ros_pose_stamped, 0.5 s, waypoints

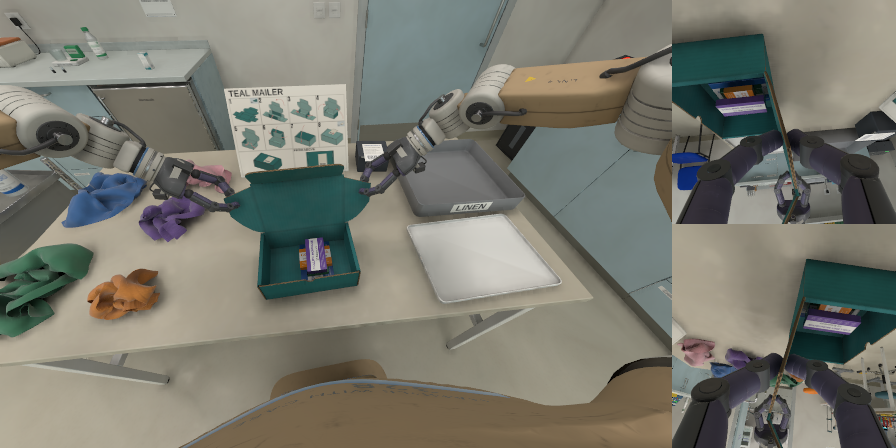R 508 -153 188, 4 69 -72, -100 -4 -8, 0, tips 0 -8 146, 0 7 146. L 512 159 188, 2 -69 -72, 100 -4 6, 0, tips 0 9 146, 0 -8 147. Base. Head -10 50. Camera 99 -13 560, 63 -11 -77, -17 -99 0
right_pose: {position: {x: 0.5080, y: -0.1534, z: 0.1875}, orientation: {x: -0.678, y: 0.633, z: 0.240, w: 0.286}}
right_gripper: {position: 0.0000}
right_thumb: {thumb_x: 0.0000, thumb_y: -0.0079, thumb_z: 0.1460}
right_index: {index_x: 0.0000, index_y: 0.0075, index_z: 0.1464}
left_pose: {position: {x: 0.5120, y: 0.1591, z: 0.1880}, orientation: {x: 0.678, y: 0.634, z: -0.247, w: 0.279}}
left_gripper: {position: 0.0003}
left_thumb: {thumb_x: 0.0000, thumb_y: 0.0092, thumb_z: 0.1459}
left_index: {index_x: 0.0000, index_y: -0.0077, index_z: 0.1468}
base: {forward: 0.0000, left: 0.0000, turn_left: 0.000}
head: {pan: -0.173, tilt: 0.874}

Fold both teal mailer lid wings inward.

right_pose: {position: {x: 0.5086, y: -0.1532, z: 0.1879}, orientation: {x: -0.679, y: 0.632, z: 0.237, w: 0.288}}
right_thumb: {thumb_x: 0.0000, thumb_y: 0.0085, thumb_z: 0.1377}
right_index: {index_x: 0.0000, index_y: -0.0160, index_z: 0.1340}
left_pose: {position: {x: 0.5125, y: 0.1584, z: 0.1877}, orientation: {x: 0.678, y: 0.634, z: -0.247, w: 0.279}}
left_gripper: {position: 0.0001}
left_thumb: {thumb_x: 0.0000, thumb_y: -0.0058, thumb_z: 0.1380}
left_index: {index_x: 0.0000, index_y: 0.0164, index_z: 0.1342}
